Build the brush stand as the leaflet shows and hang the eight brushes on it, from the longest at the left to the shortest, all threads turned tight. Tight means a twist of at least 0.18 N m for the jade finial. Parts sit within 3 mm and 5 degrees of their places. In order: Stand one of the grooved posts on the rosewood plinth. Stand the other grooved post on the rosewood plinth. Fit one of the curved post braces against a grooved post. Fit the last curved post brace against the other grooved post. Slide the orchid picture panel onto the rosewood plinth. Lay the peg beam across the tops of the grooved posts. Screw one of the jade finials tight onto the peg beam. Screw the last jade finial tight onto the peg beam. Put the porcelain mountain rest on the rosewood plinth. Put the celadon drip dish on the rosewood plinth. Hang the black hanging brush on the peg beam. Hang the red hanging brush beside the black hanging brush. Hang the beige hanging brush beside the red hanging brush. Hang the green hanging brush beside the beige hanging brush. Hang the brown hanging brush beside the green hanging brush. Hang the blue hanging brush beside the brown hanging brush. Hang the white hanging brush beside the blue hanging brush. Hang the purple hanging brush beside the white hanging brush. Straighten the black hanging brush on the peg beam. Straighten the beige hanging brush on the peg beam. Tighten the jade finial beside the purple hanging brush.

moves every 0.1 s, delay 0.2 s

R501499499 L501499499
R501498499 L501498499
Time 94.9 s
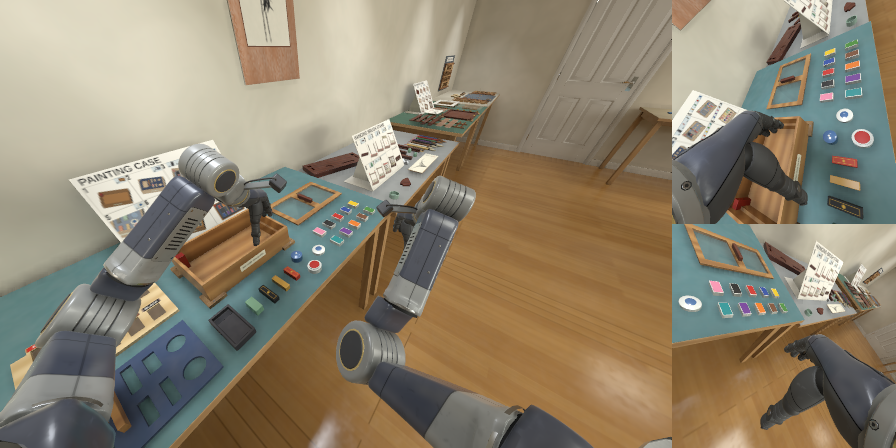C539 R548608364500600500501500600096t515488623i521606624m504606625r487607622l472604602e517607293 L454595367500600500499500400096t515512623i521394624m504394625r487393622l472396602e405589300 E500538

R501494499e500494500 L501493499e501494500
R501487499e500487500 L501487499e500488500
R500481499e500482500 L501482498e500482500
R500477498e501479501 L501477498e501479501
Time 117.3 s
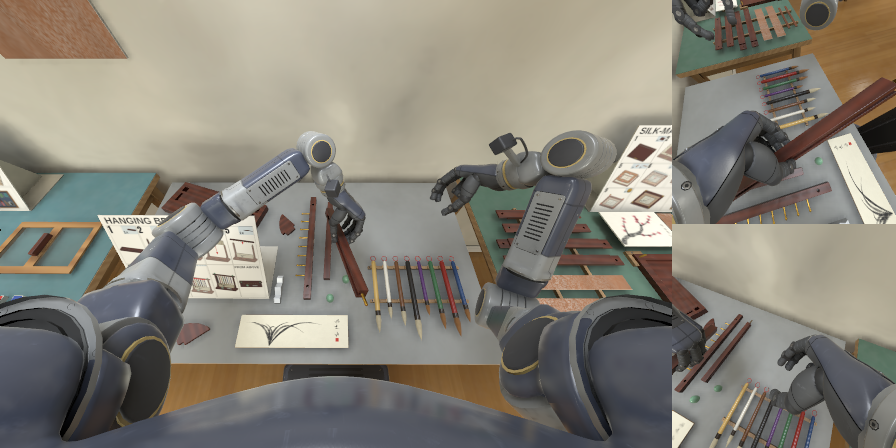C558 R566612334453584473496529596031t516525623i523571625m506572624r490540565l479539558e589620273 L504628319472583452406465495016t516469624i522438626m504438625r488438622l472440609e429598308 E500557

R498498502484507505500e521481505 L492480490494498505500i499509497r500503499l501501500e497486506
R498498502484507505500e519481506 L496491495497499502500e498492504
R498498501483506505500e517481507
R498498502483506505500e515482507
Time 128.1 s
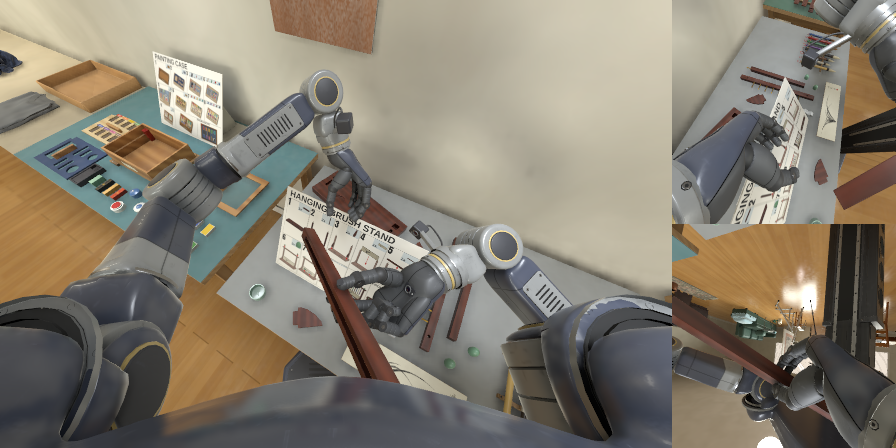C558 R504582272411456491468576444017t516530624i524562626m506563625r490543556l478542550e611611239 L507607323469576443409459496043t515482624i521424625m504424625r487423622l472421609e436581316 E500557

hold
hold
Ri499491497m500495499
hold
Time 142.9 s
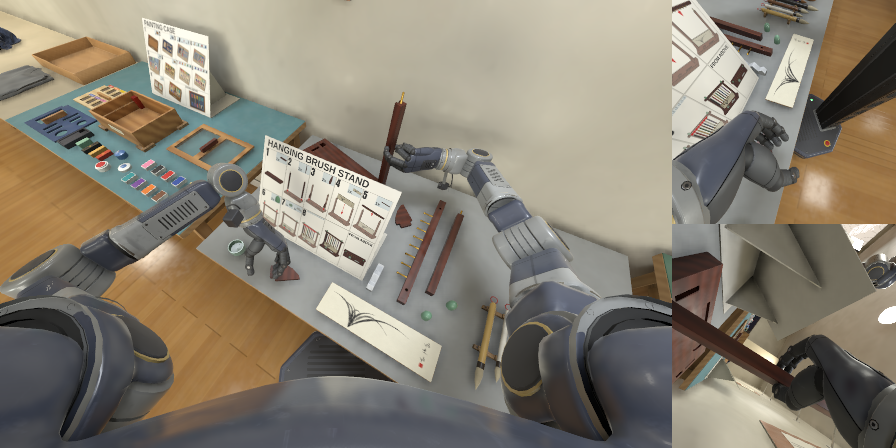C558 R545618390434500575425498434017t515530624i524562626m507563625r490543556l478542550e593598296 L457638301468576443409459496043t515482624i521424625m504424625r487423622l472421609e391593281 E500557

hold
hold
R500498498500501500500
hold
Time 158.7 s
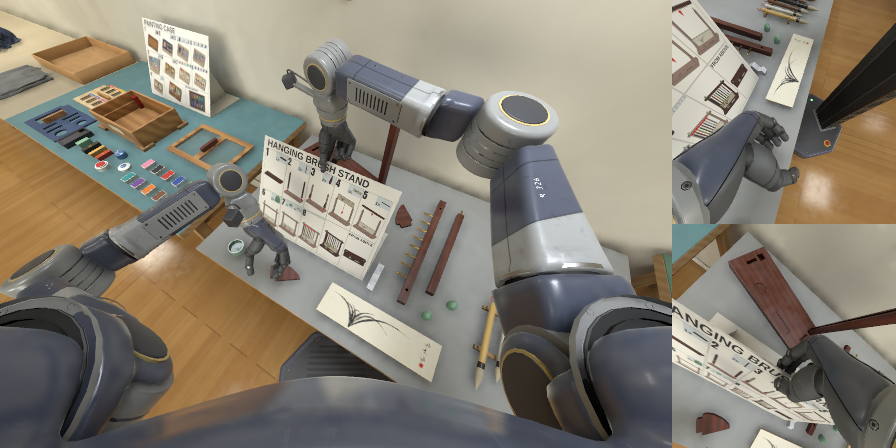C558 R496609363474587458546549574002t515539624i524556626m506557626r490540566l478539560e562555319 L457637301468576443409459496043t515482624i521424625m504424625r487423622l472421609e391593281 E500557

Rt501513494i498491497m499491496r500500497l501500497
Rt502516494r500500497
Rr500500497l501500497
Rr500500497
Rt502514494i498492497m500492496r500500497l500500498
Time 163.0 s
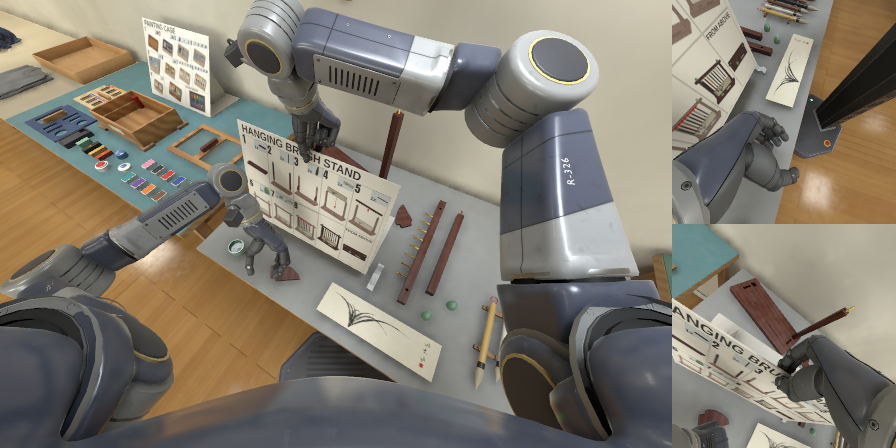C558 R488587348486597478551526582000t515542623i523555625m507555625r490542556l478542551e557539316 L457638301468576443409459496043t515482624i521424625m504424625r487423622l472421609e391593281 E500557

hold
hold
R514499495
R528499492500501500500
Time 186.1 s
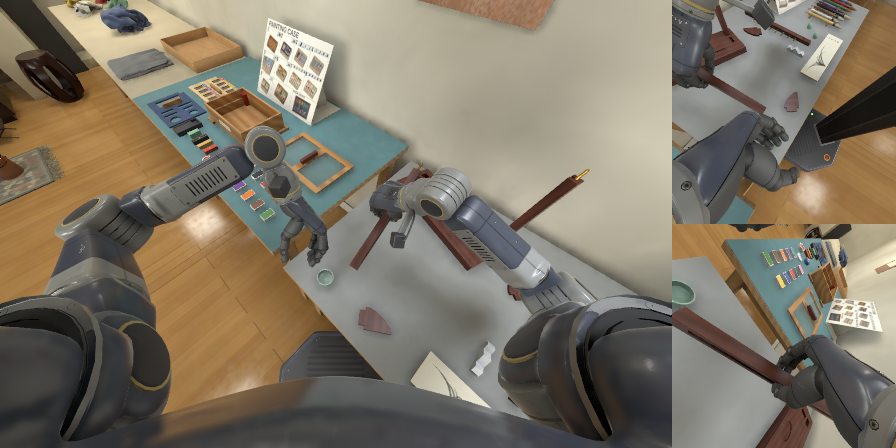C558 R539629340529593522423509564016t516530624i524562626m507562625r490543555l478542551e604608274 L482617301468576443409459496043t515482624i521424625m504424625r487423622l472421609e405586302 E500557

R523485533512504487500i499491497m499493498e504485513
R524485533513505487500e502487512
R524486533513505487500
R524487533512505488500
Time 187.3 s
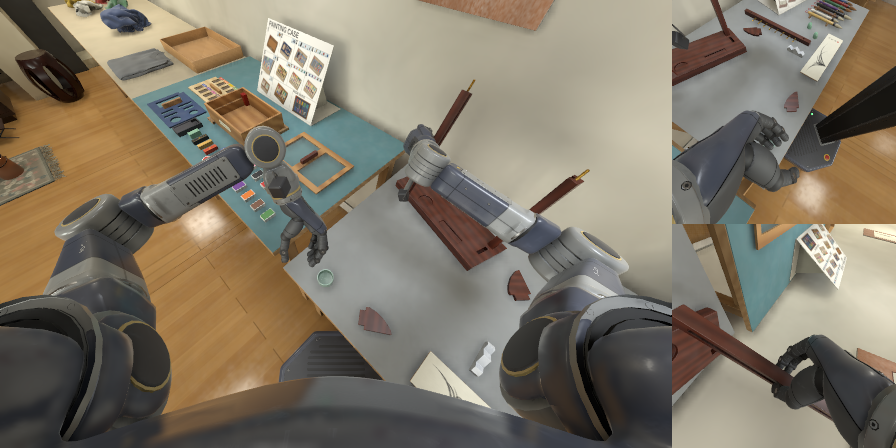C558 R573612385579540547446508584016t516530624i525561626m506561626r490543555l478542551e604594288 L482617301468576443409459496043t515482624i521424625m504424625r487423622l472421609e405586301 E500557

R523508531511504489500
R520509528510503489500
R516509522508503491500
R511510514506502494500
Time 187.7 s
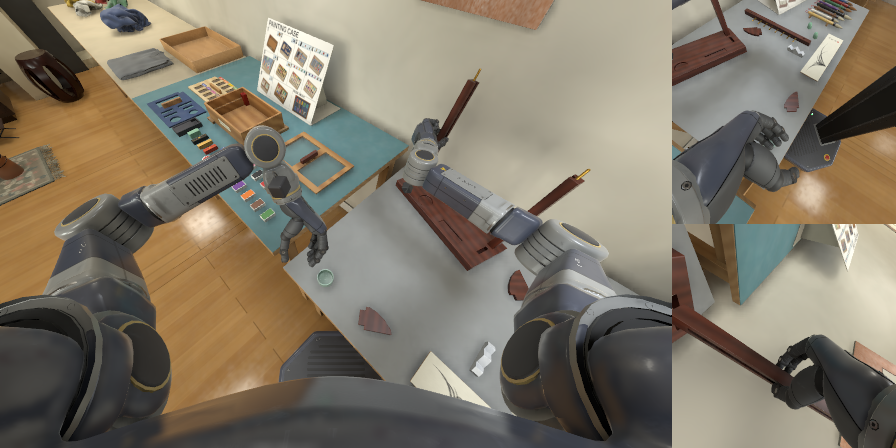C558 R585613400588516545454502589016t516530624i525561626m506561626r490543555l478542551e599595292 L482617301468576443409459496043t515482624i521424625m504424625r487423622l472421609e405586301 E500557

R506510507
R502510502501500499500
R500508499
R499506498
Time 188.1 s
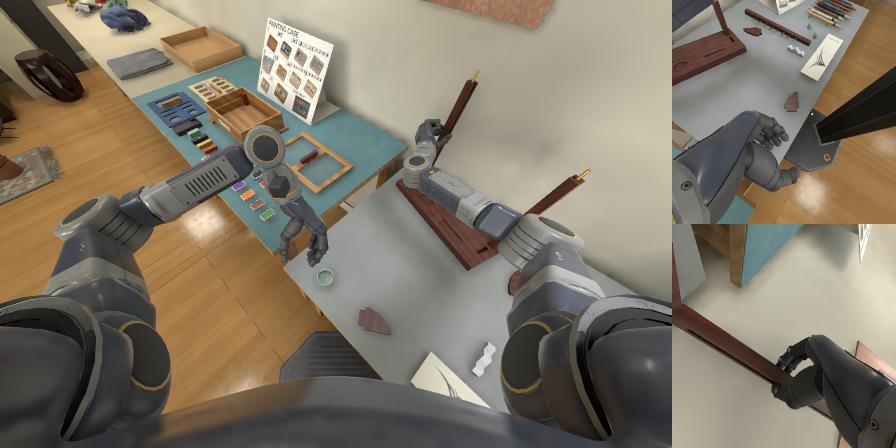C558 R590618408590504543457499590016t516530624i525561626m506561626r490543555l478542551e594597296 L482617301468576443409459496043t515482624i521424625m504424625r487423622l472421609e405586301 E500557

hold
R500500499
hold
hold
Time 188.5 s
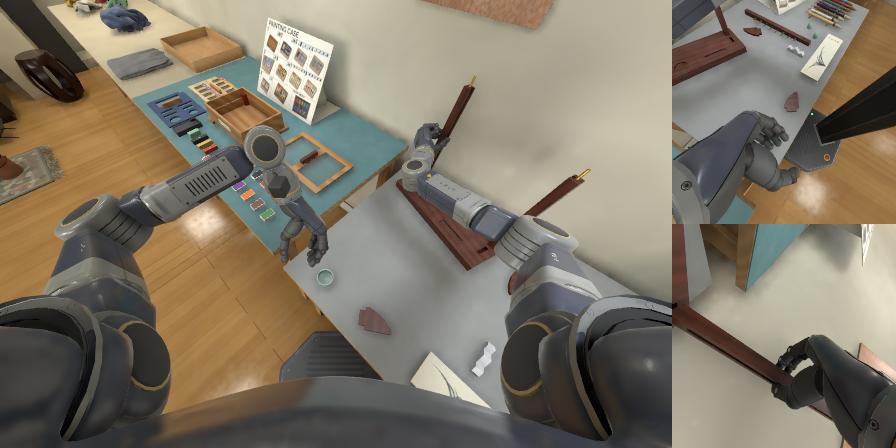C558 R590620408590503543457499590016t516530624i525561626m506561626r490543555l478542551e593597296 L482617301468576443409459496043t515482624i521424625m504424625r487423622l472421609e405586301 E500557

hold
hold
R500498498
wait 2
R499498499
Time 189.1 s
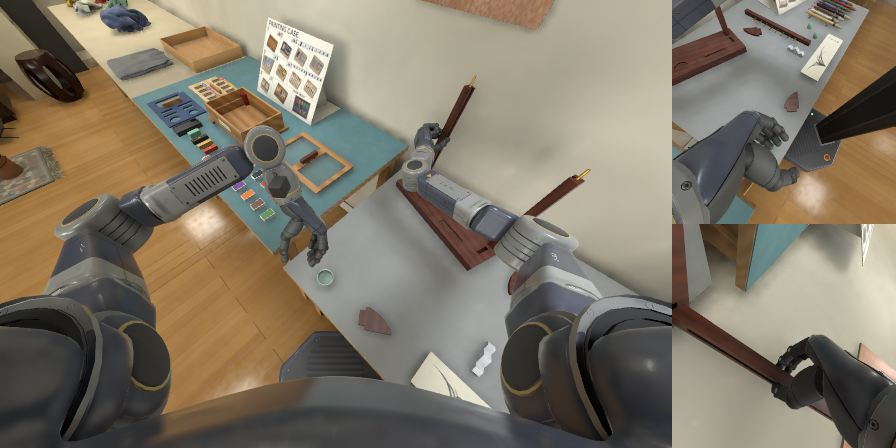C558 R590620408590503543457499590016t516530624i525561626m506561626r490543555l478542551e593597296 L482617301468576443409459496043t515482624i521424625m504424625r487423622l472421609e405586301 E500557

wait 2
R500501499501500499500
R500502499501500498500
R499503499500500497500
R499502499500500497500
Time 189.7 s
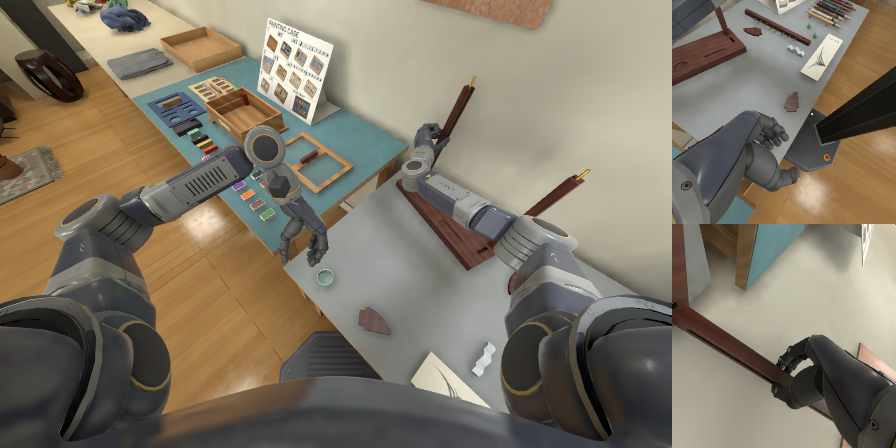C558 R590621408590502543457499590016t516530624i525561626m506561626r490543555l478542551e593597296 L482617301468576443409459496043t515482624i521424625m504424625r487423622l472421609e405586301 E500557

hold
hold
hold
R500499499
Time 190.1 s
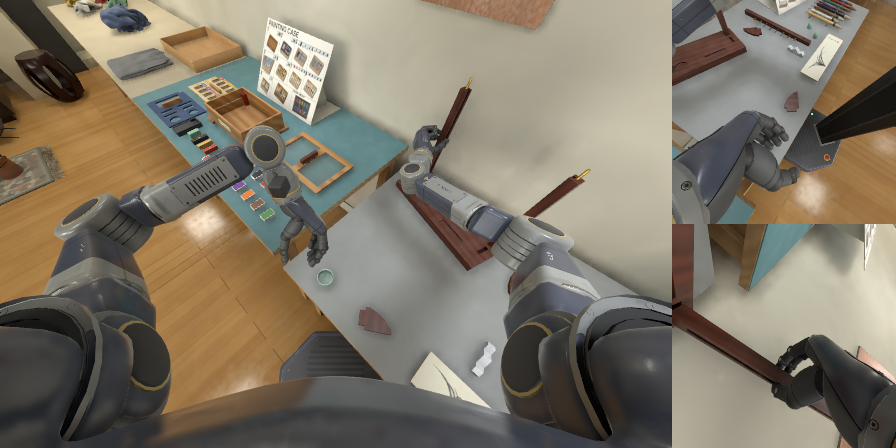C558 R590621408590499543457500590016t516530624i525561626m506561626r490543555l478542551e592598297 L482617301468576443409459496043t515482624i521424625m504424625r487423622l472421609e405586301 E500557

R500500499500501500500
R499501499
R499501499
R500502499
R500504499
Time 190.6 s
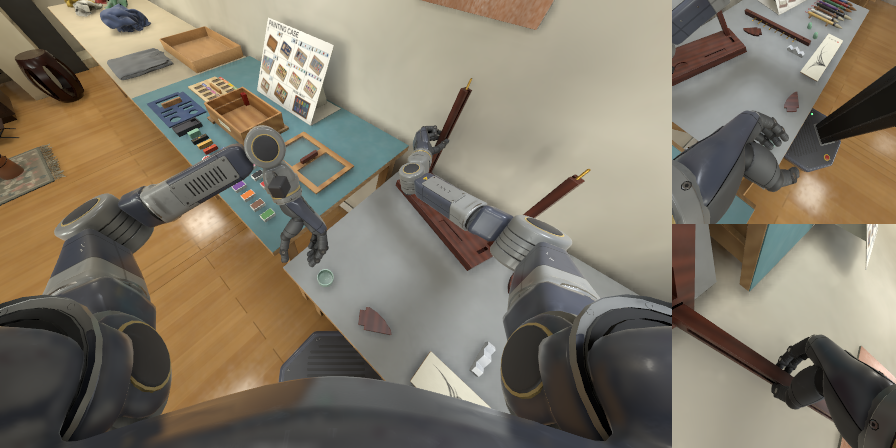C558 R590622408591500542458500591016t516530624i525561626m506561626r490543555l478542551e592598297 L482617301468576443409459496043t515482624i521424625m504424625r487423622l472421609e405586301 E500557

R499504499
R500504499
R500504498
R500504498
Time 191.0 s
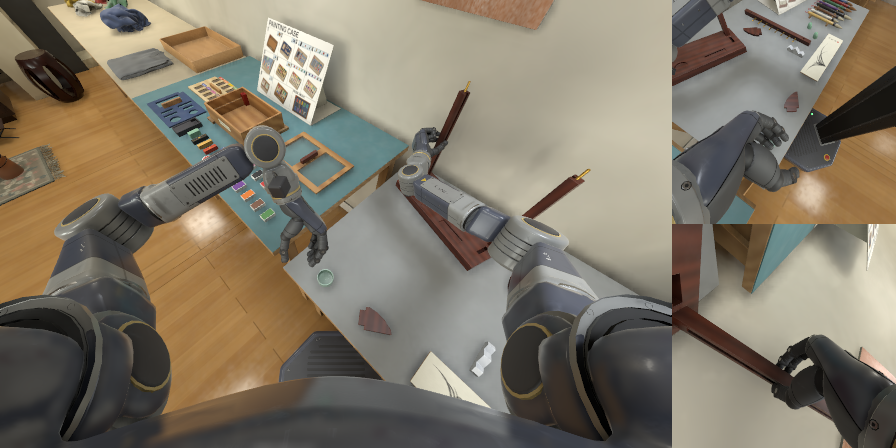C558 R590624408591500542458500591016t516530624i525561626m506561626r490543555l478542551e591599297 L482617301468576443409459496043t515482624i521424625m504424625r487423622l472421609e405586301 E500557

R500504499
R500504499
R499504499
R499503499
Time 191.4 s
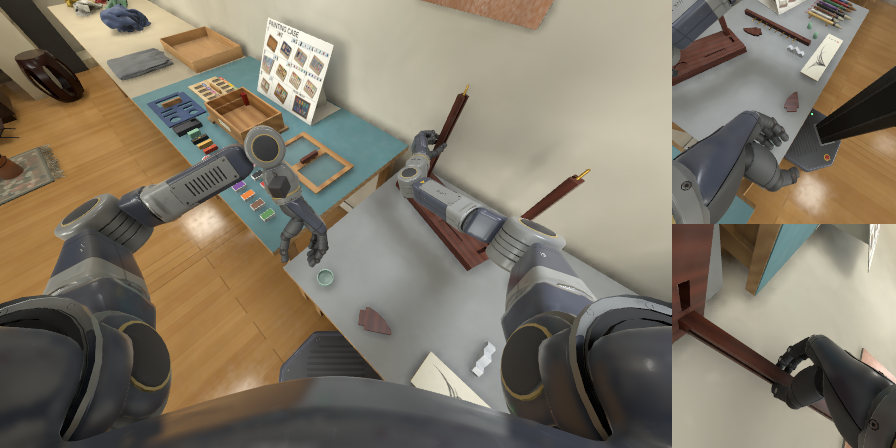C558 R590626408591500542458500591016t516530624i525561626m506561626r490543555l478542551e590599297 L482617301468576443409459496043t515482624i521424625m504424625r487423622l472421609e405586301 E500557

R500503498
R500503498
R500502499
hold
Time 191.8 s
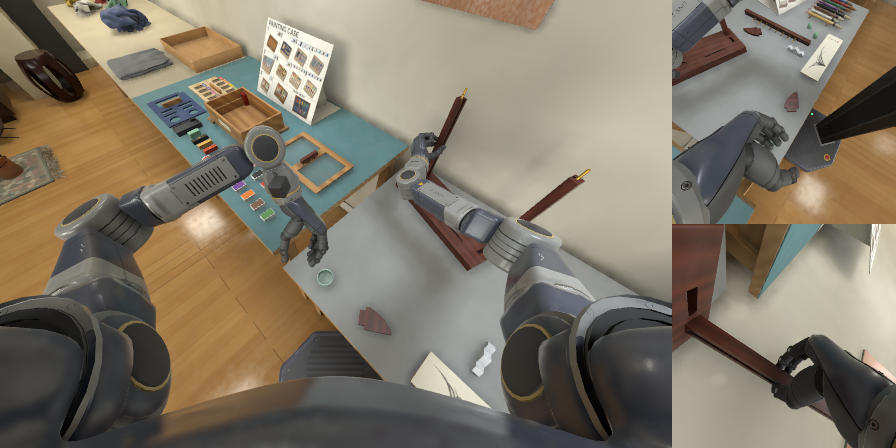C558 R590628408590500543457500590016t516530624i525561626m506561626r490543555l478542551e589600297 L482617301468576443409459496043t515482624i521424625m504424625r487423622l472421609e405586301 E500557

hold
Lt500501500i500498501
Lt499507501i501491502m501495501r500506498l500501500
Lt499518501i501481501m501485501r501523487l503516497
Lt500525499i502479499m502476500r502533467l506535481
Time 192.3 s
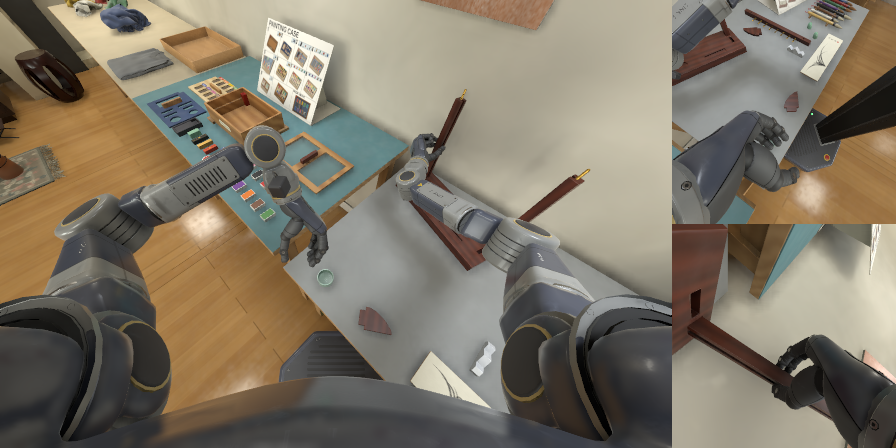C558 R590629408591499542458500591016t516530624i525561626m506561626r490543555l478542551e589600297 L482617301468576443409459496045t515483624i521422626m504424625r487423622l472421609e405586301 E500557

Lt501522497i502482497m502477499r502527453l506535463
Li501489498m502485499l502518459
Lt500505499l501505474
Ll501501491
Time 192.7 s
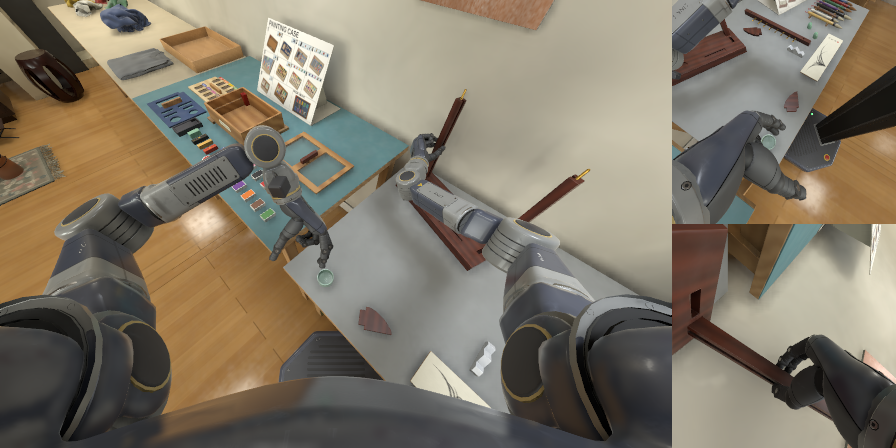C558 R590629408591499542458500591016t516530624i525561626m506561626r490543555l478542551e589600297 L482617301468576443409459496096t515509624i523397625m506397626r489460578l479460580e405586301 E500557

Lr501500498l501500498
Rt503514496i498491497m500493496 Lr501500498l500500498
Rt501507498i499496498m500496498 Lr500500498l500500498
Rt500501500i501500500m500500501 Lr500500498l500500498
Rt500499500i500502500m500502500 Lr500500498
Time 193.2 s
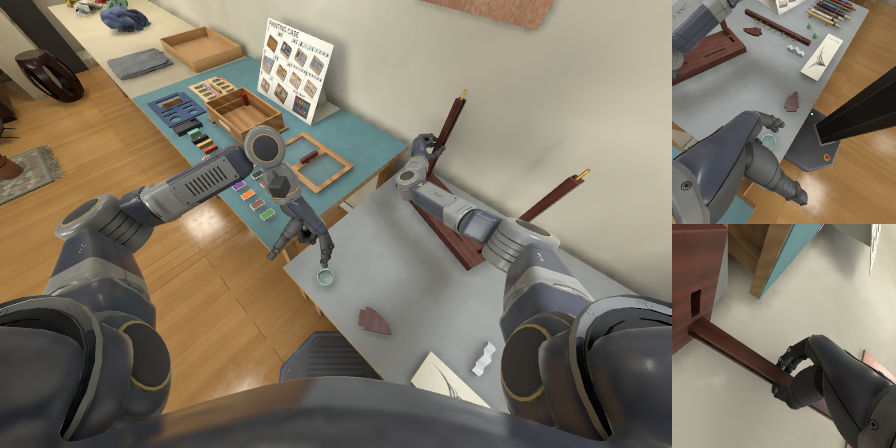C558 R590629408591499542458500591017t516529624i524561625m507561626r490543555l478542551e589600297 L482617301468576443409459496096t515512623i523394624m507394626r490461569l479462562e405586301 E500557

Rt500498500i500503500m500503500
Rt500497500i500504500m500504500 Lr500499499l500500499
Rt500494500i500507500m500507500r500499502l500499501
Rt500497500r500496504l501497503
Ri499503500m500503499r500499505l501498505
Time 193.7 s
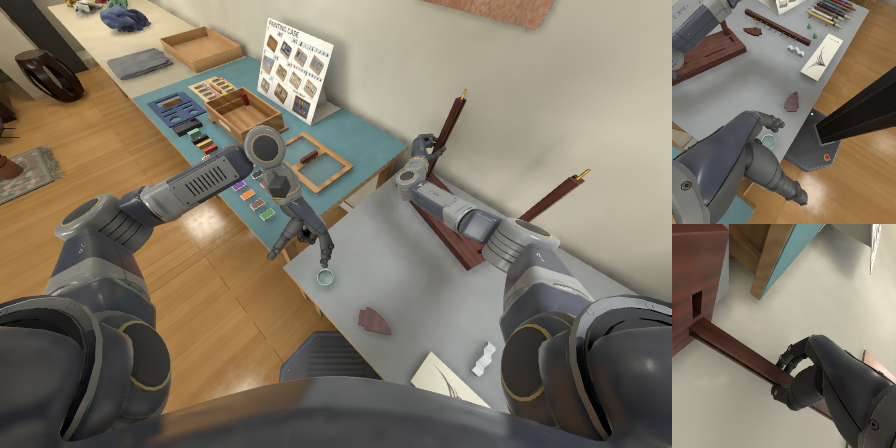C558 R590629408591500542458500591023t515527625i525565625m507565626r490543555l478542551e589600297 L482617301468576443409459496096t515512623i523394624m507394626r490460567l479461560e405586301 E500557

Rr500499503
Rr500501504l500500502
R498499498t500494500i500506500m500507500r500500504l500500502 L502501498500502499500t500492501i500508501m500508500
R494499496e498498502 L505504496500506497500t500490501m500511500
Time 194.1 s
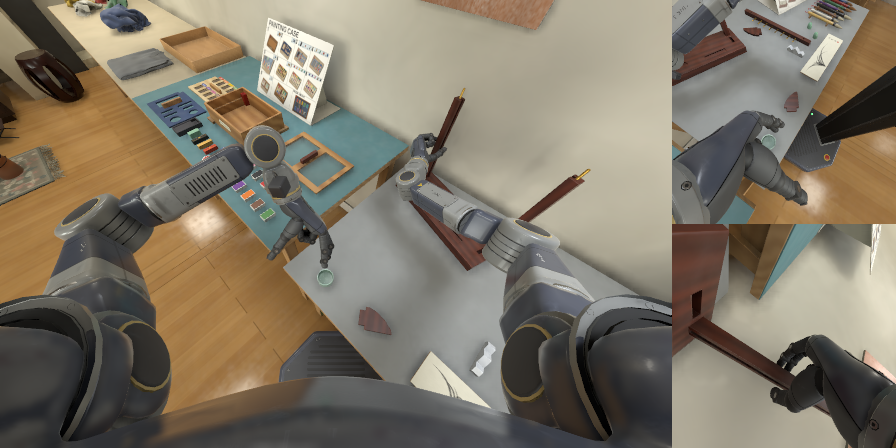C558 R590629408591500542458500591031t515524625i524570626m507570625r490541560l479539555e589600297 L482617301468576443409459496096t515512623i523394624m507394626r490460566l479461560e405586301 E500557

R489499493t500495500i500505500r500500502l500500502 L509508494501511495500t500493501i500507501m500504500
R485499492r500500502 L511510493501514494500t500499500i500501500m500499500
R483500490r500499501l501500502 L513511492501516493500t500495501i500503501m500502500r500500499
R480500489r500499501 L514511491501517493500t500499500i500502500m500503500
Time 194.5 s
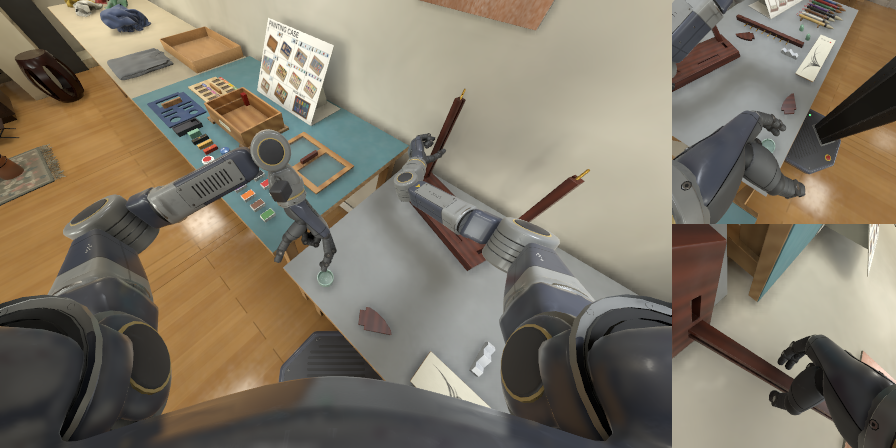C558 R587629406590499543457500590043t515518625i524576626m507577625r490541565l478539558e588601297 L484620299466578448407464506086t515503624i523403626m507402626r490460566l479461560e408588303 E500557

R479499489 L514512491501517492500t500497500m500501500
R480499490 L514512491501517492500t500492501i500504500m500503500r500500498l500499498
R486499492 L513512491501517492500t500499500i500499500m500501500r499500500l500499500e516505506
R494499496 L513512491501517492500t500503500i500499500r500500501l500500501
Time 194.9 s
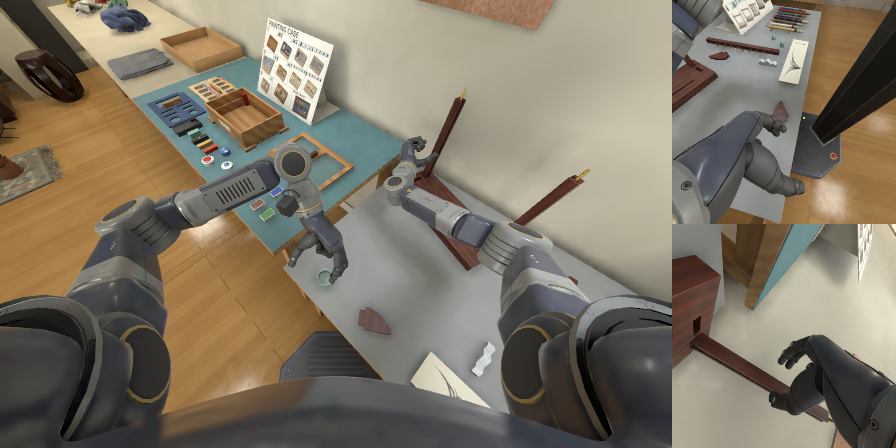C558 R578629402590500543457500590044t515518625i524576626m507577625r490540566l479539559e586603297 L490625296463583458408474530080t515500625i523405626m507403626r490460566l479461559e416593305 E500557

R499499498 L514512491501517492500t500505499
L514512491501517492500
L513512491501517492500
L513512491501517493500t500501500
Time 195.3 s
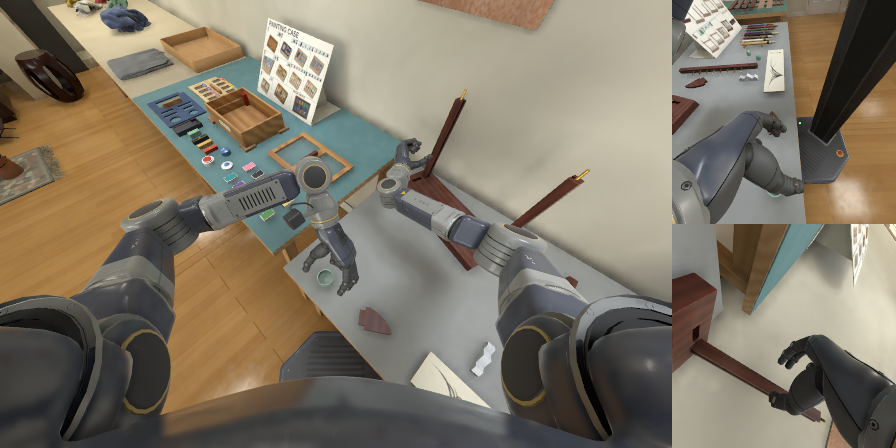C558 R576629401591500543457500591044t515518625i524576626m507577625r490540566l479539559e586603297 L496630294463587467415483550080t515500625i523405626m507405626r490460566l478461560e421595307 E500557

L513511491501517493500
L513512491501517492500e517503504
L513512491501517492500e516502504
L513511491501517492500e517503503
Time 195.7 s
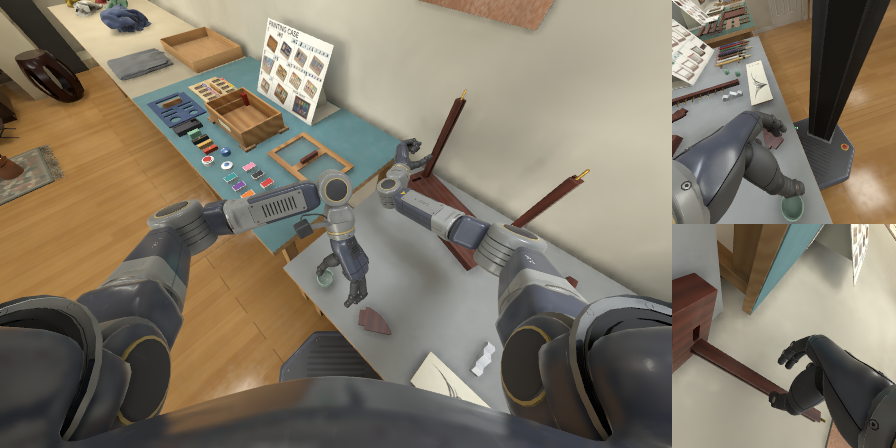C558 R575629401591500542458500591044t515518625i524576626m507577625r490540566l479539559e586603297 L502636290465591478430491571082t515502624i523405626m507405626r490460566l478461560e429597308 E500557

L512512491501517492500e519503502
L512512491501517492500
L512512491501517492500
L512512491500517492500
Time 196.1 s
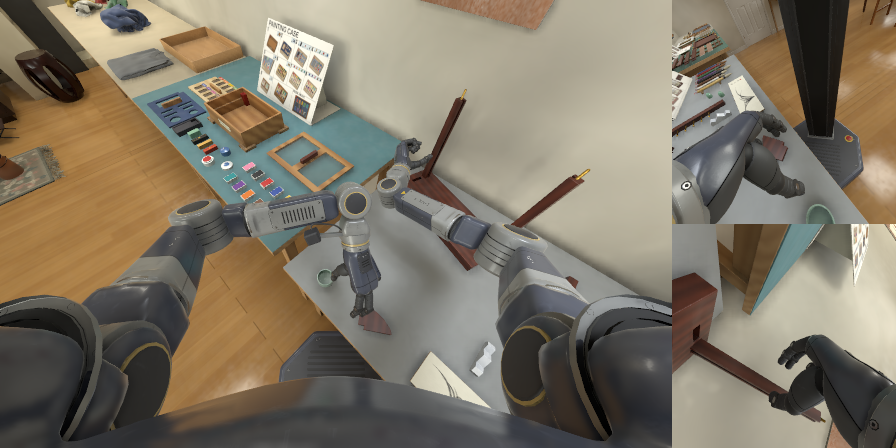C558 R575629401591500542458500591044t515518625i524576626m507577625r490540566l479539559e586603297 L508641287472595487451497587082t515502625i523405626m507405626r490460566l478461560e437598310 E500557

L512512492500517492500
L513512492501517492500
L513512492501517492500
L512512492501517492500e518499501
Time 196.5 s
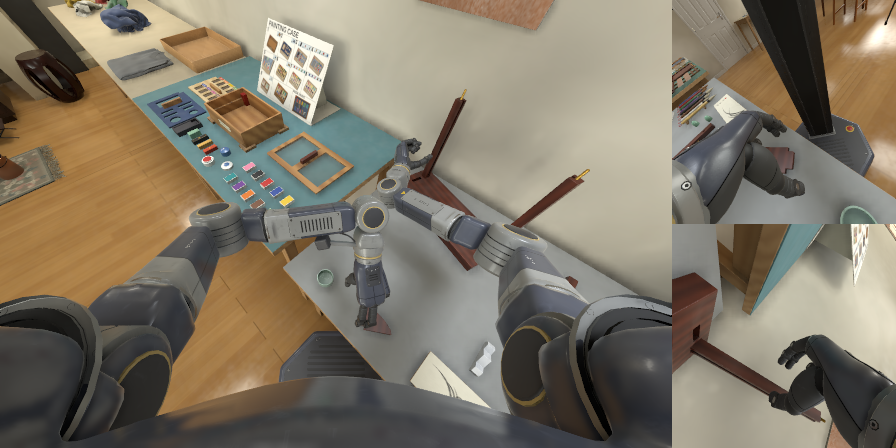C558 R575629401591500542458500591044t515518625i524576626m507577625r490540566l479539559e586603297 L514648284482598494478502598082t515502625i523405626m507405626r490460566l478461560e447601309 E500557

L511512492501517492500
L511511492501516493500
L510510493501514494500
L508508494501512494500
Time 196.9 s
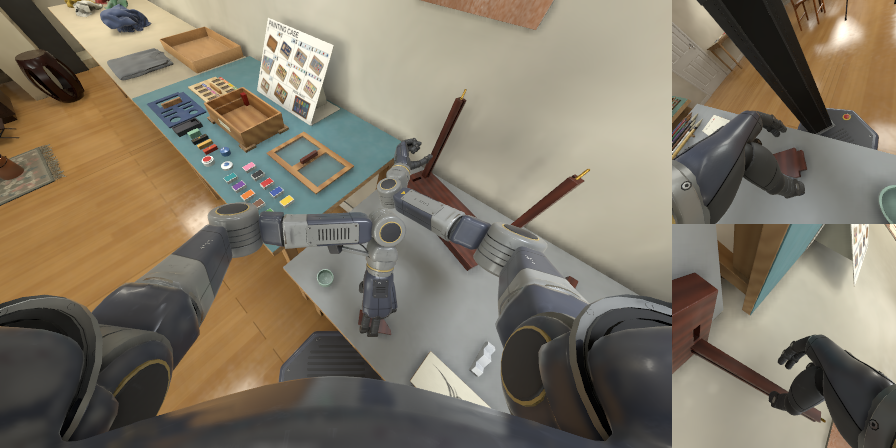C558 R575629401591500542458500591044t515518625i524576626m507577625r490540566l479539559e586603297 L520652281492600498501502600082t515502625i523405626m507405626r490460566l478461560e453600309 E500557

L505506495501508496500
L502502497500504498500
L500500499
hold
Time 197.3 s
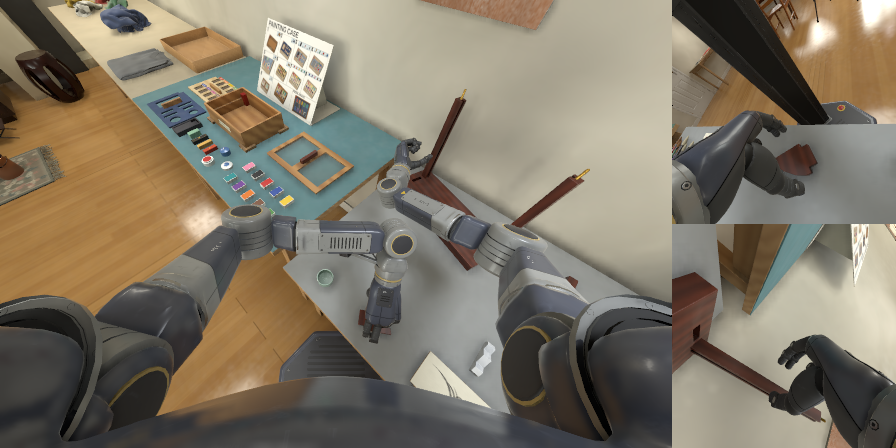C558 R575629401591500542458500591044t515518625i524576626m507577625r490540566l479539559e585603297 L524656279499600500519500598082t515502625i523405626m507405626r490460566l478461560e458601308 E500557

hold
L499507499501499500500
L499514500t500496500i500502500m500504500
L498518500500499500500i500503500m500505500
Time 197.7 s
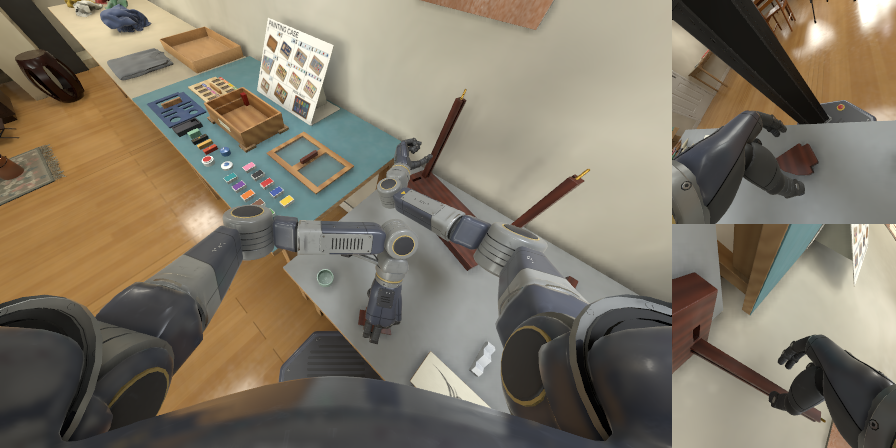C558 R575629401591500543458500591044t515518625i524576626m507577625r490540566l479539559e586603297 L524657279500600500520500598082t515502625i523405626m507405626r490460566l478461560e458601308 E500557

L499520500t500496500i500503500e500504497
L499518499t500499500i500499500m500501500
L499514499t500494500i500502500m500503500r500500499l501500499
L499510499t500499500i500499500m500501500r499500500l501500500
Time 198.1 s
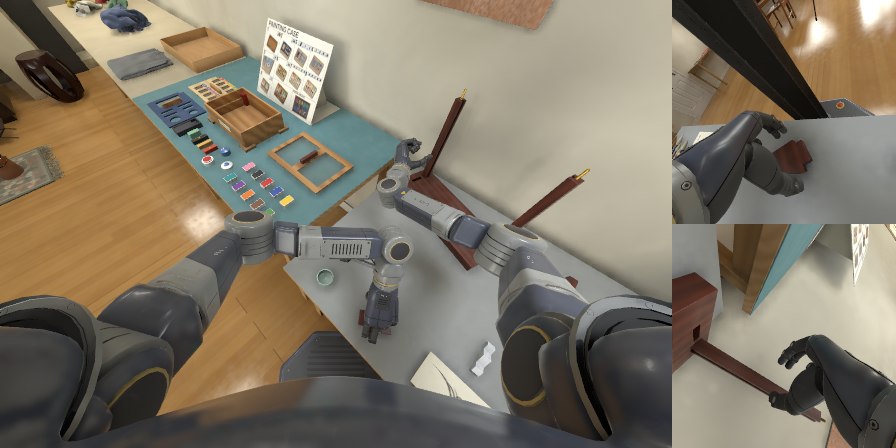C558 R575629401591500543457500591044t515518625i524576626m507577625r490540566l479539559e586603297 L524665279500600500519500598074t515498625i523408626m507409626r490460566l478461560e458604306 E500557

L499507499t500495500i500502500m500503500r500500499l500500499
Lt500502500m500499500r500500501l500500501
Lt500497500m500504500
L500502500t500496500i500503500m500505500
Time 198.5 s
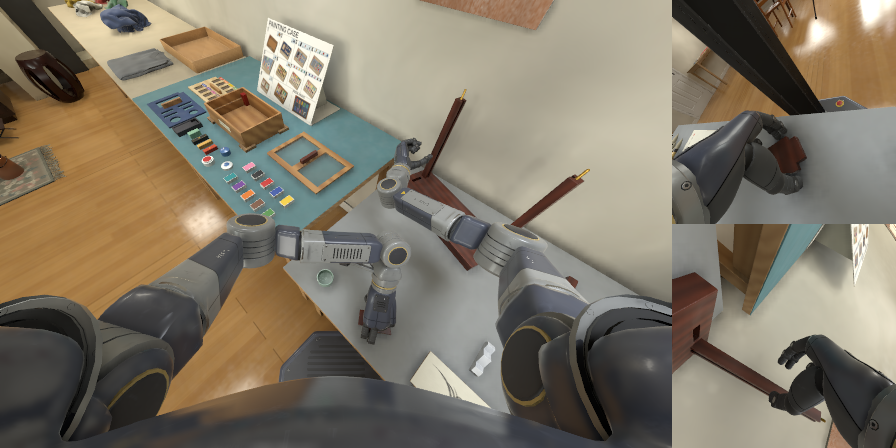C558 R575629401591500543458500591044t515518625i524576626m507577625r490540566l479539559e586603297 L524669279500600500519500598070t515495625i523408626m507411625r490460566l479461559e458605306 E500557

hold
Li500503500m500505501l500500499
Lt499496500i500503500m500505501
Lt499496500i500503500m500505500
Lt500496500i500503500
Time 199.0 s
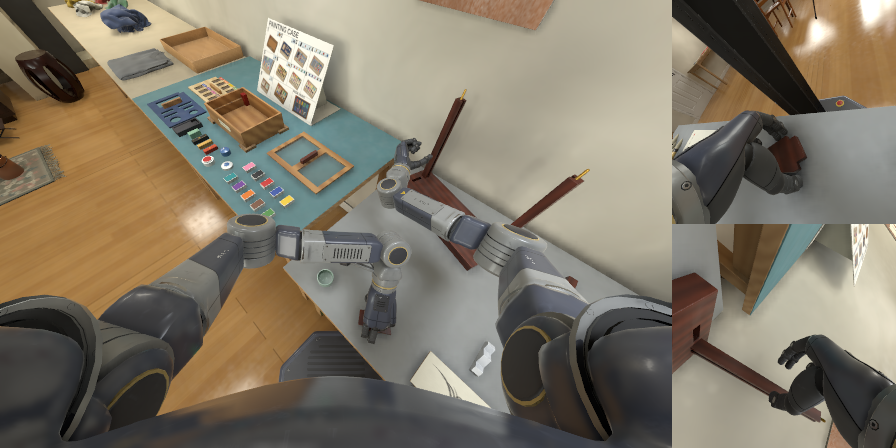C558 R575629401591500543457500591044t515518625i524576626m507577625r490540566l479539559e586603297 L524669279500600500519500598066t516494625i523411626m507414625r490460567l479461560e459605306 E500557

Lt500496500i500504500m500505500
Lt500496500m500505500
Li500504500
Lt500501500i500504500m499500500
Li500504500
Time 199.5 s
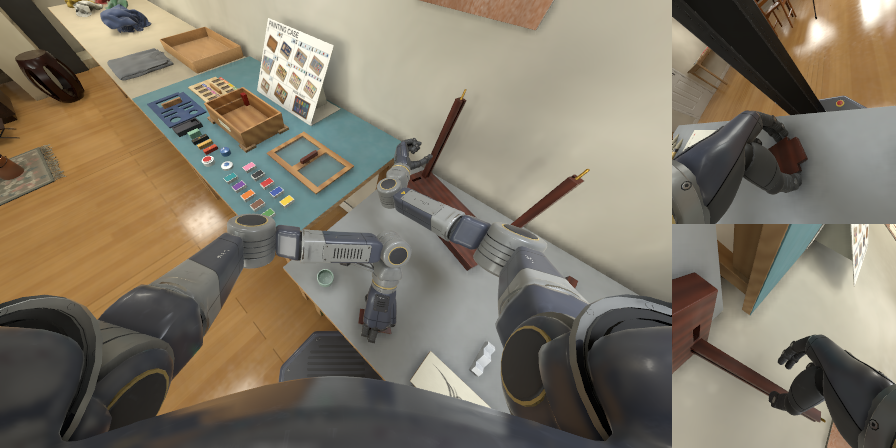C558 R575629401591500542458500591044t515518625i524576626m507577625r490540566l479539559e586603297 L524669279500600500519500598059t515491624i523415626m507418625r490460567l478461559e459605306 E500557

Li500504500
Li500505500
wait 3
L499501500
L499496500t500499500i500500499
L499489500t500494500i500502500m500502500r500500499
L499479499t500489500i500503500m500505500r500500497l501500498
L499473499t501488499i500506500m500506499
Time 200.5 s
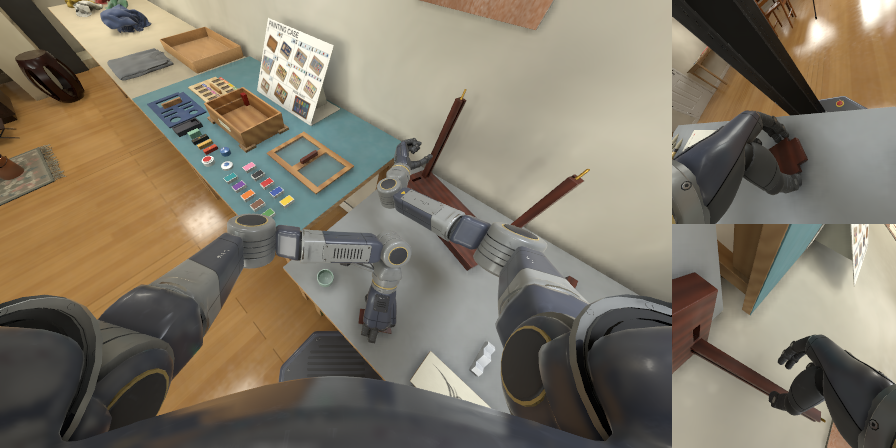C558 R575629401591500542458500591044t515518625i524576626m507577625r490540566l479539559e585603297 L524668279500600500519500598059t515492624i523419625m506418625r490460567l479461559e459605306 E500557

L499472499r500500497l501499497e499488508
L499476499t501488499i499507499m500507498r500500497
L499486499m500507499r500500497l500500498
Lt500488499r500500497l500500498
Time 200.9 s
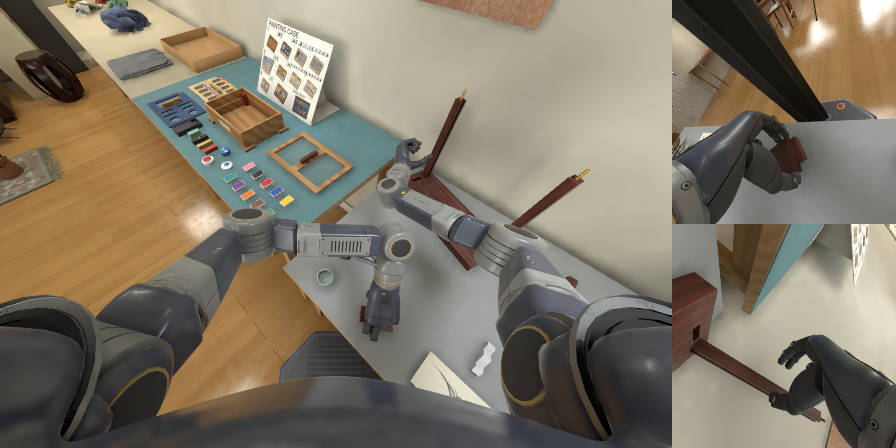C558 R575629401591500542458500591044t515518625i524576626m507577625r490540566l479539559e586603297 L524657279500600500519500598056t515489624i524419625m506419625r490460563l479460556e458600309 E500557

Lr500500497l500500498
hold
Li500506500r500499497l500499498
hold
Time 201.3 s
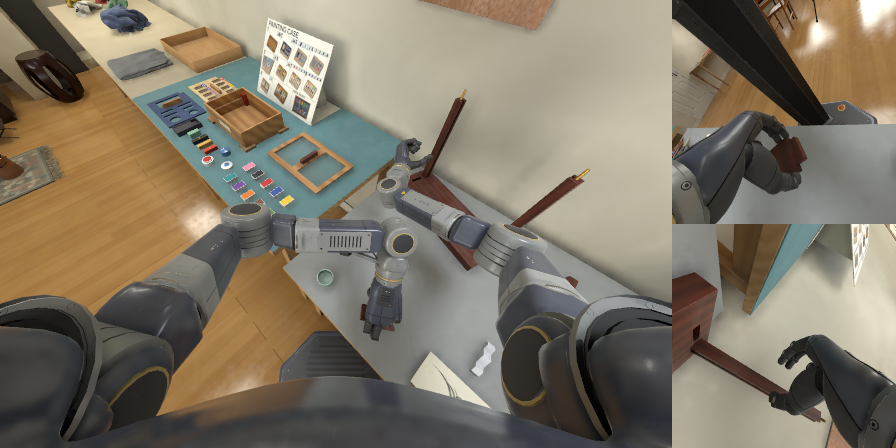C558 R575629401591500542458500591044t515518625i524576626m507577625r490540566l479539559e586603297 L524655279500600500519500598055t515490624i523419625m506419625r490460559l479460554e458600309 E500557

R501498499498500502500t500506500i500494500m500495500
R503496498496498505500 Lr499499499l500499499
R505494498494497508500m500495500 L500498501502498499500
R506493497492496511500t500504499i500497499m500498499e518493493 L500495505504495499500
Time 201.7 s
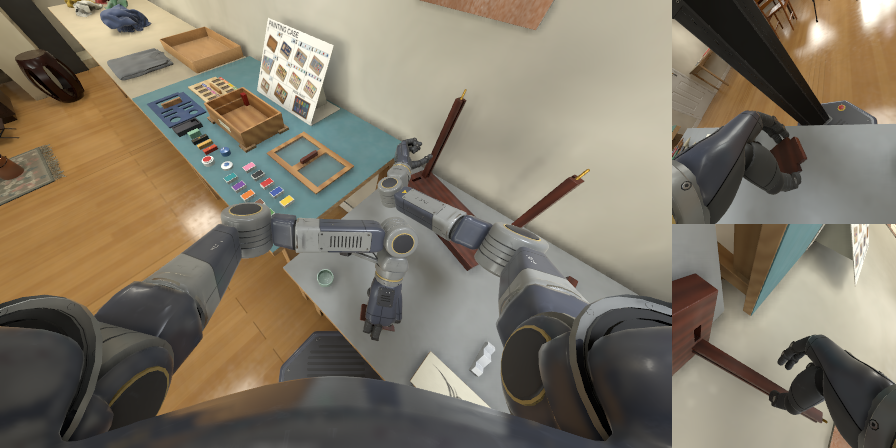C558 R576629401590503543457501590038t515520625i524573626m507574625r490540566l479539559e586603297 L524655279500600500519500598055t515490624i524419625m506419625r490459557l478459552e458600309 E500557

R507492497491495513500t500501500i500499500m500499500e520491492 L499492509506491498500r500498499
R508492497491495514500i500501500e520490491 L499491511507488497500
R507492497490495515500t500499500i500501500 L499490513508486496500
R507491497490494515500t500499500 L499489514509485496500
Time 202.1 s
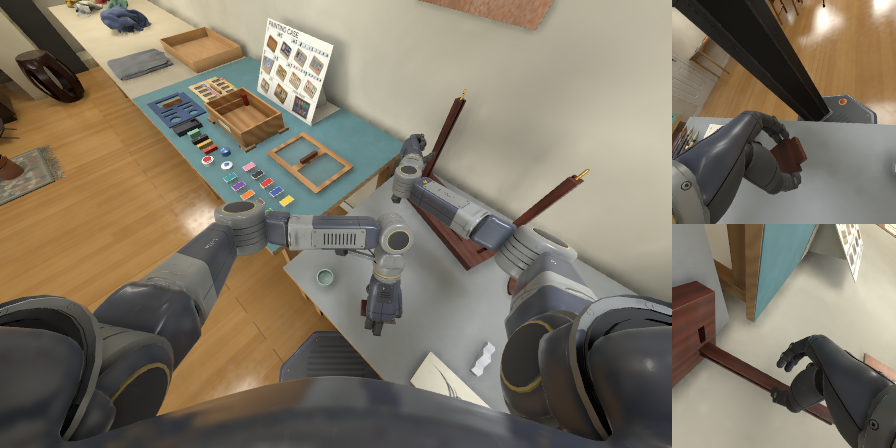C558 R579627401585523547451504587031t515524624i524569625m507571625r490540566l479539559e594601293 L524652282502600507509493599055t515490624i524419625m506419625r490457556l478458551e455599310 E500557

R506491496490495514500 L500489514509485496500
R504491493489496514500 L500489514509485496500
R498492490488497514500 L500489514509485496500
R494492487487499513500 L500489514509485496500
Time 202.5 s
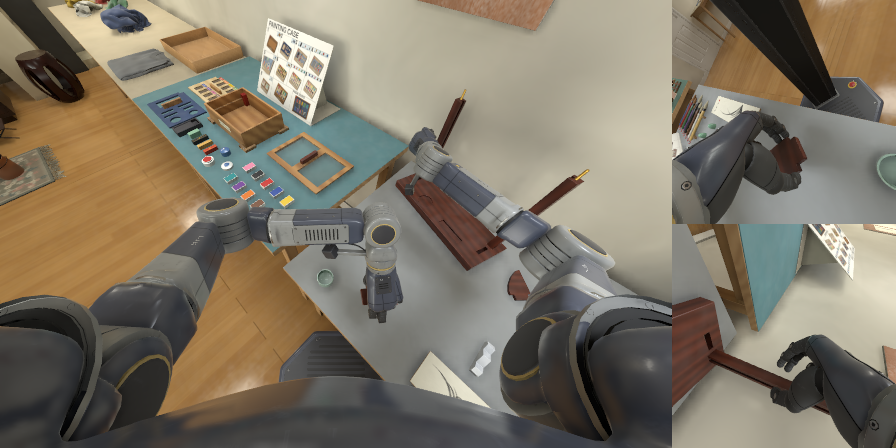C558 R582625399572551547442505582032t515523624i524570625m507571625r490540566l479539559e603594289 L524647290505597522483479596055t515490624i524419625m506419625r490457556l478458551e446598311 E500557

R490492485486499512500 L500489514510485496500
R488492484486500512500 L500489514510485496500e490493503
R486492482486501512500 L500490514509485497500
R483491480485501510500e499486509 L500490514509485497500
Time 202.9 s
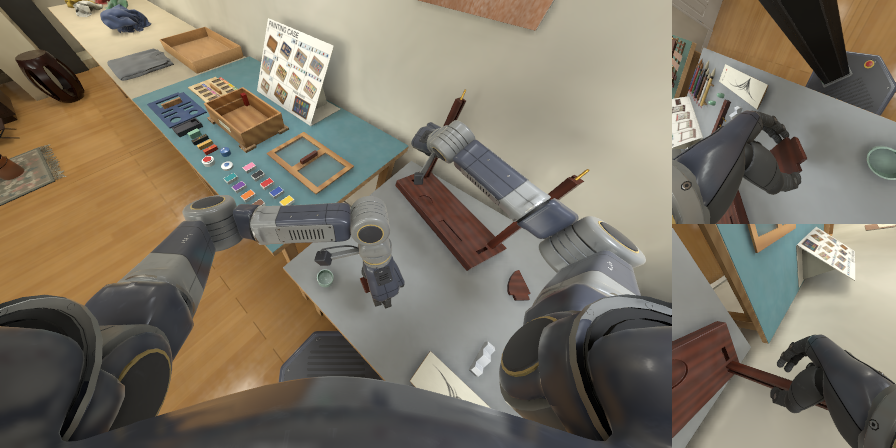C558 R579623393561570538440509579032t515523624i524570625m507571625r490540566l479539559e606589289 L525643296504593535463468587055t515490624i524419625m506419625r490457556l478458551e442597311 E500557

R481492478484503508500e496485512 L500489514509484496500
R478492477484505507500e492486515 L500489514509485496500
R475493477483505505500 L500490514510485496500
R475493476483506504500 L501490515510485496500
